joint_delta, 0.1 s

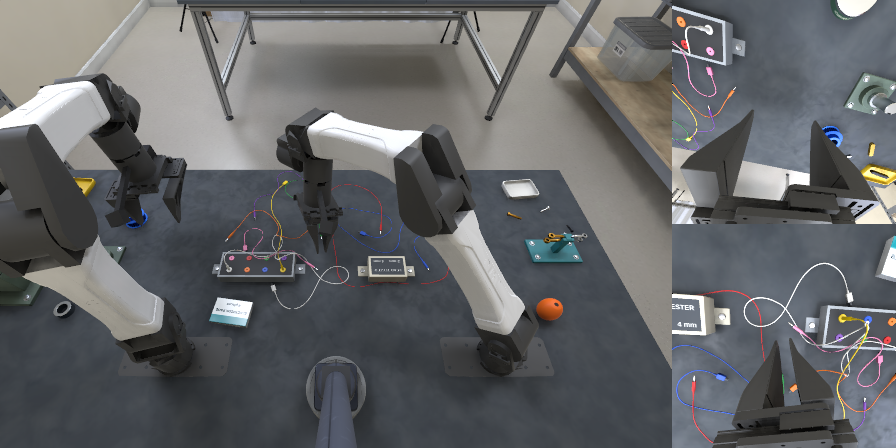R joints 48 47 59 85 74 30, 267 31 52, -33 5 -94, -25 96 14, 15. L joints -14 4 102 74 87 -12, 298 360 114, 0 -5 -100, -4 100 -5, 75. Head 0 54. Camera -87 0 635, 58 0 -81, 0 -100 0

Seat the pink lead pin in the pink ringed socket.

R549508470494556403500 E500500
